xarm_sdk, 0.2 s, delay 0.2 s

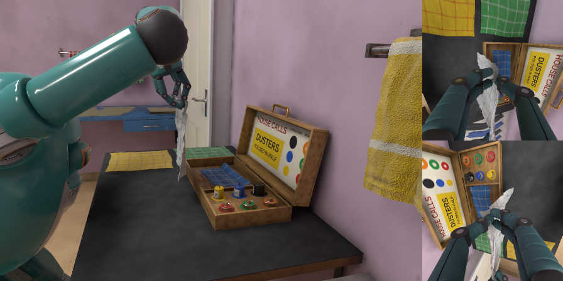R 440 25 302, 35 0 -94, -94 0 -35, 0, tips 0 -6 147, 12 4 147, -12 5 148. L 441 220 297, 34 0 -94, 94 -1 34, 0, tips 0 6 147, 12 -7 148, -12 -7 148. Base. Camera 313 -822 413, 25 94 -25, 97 -25 2
right.set_servo_cartesian([440.1, 25.1, 301.9, -159.7, -0.1, -90.2])
right.set_gripper_position(0)
right.move_thumb(0.0, -6.1, 146.8)
right.move_index(11.5, 3.9, 147.3)
right.move_middle(-11.5, 5.3, 148.0)
left.set_servo_cartesian([441.5, 219.8, 297.4, 160.1, -0.3, 89.3])
left.set_gripper_position(0)
left.move_thumb(0.0, 6.5, 147.2)
left.move_index(11.5, -7.3, 147.7)
left.move_middle(-11.5, -6.7, 148.2)
base.move(0.0, 0.0, 0.0)

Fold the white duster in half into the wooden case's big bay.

right.set_servo_cartesian([439.9, 25.1, 301.7, -159.7, -0.1, -90.2])
right.move_thumb(0.0, 2.8, 142.3)
right.move_index(11.5, -2.4, 144.0)
right.move_middle(-11.5, -3.1, 144.5)
left.move_thumb(0.0, -3.9, 142.6)
left.move_index(11.5, -0.3, 144.5)
left.move_middle(-11.5, 1.6, 144.7)
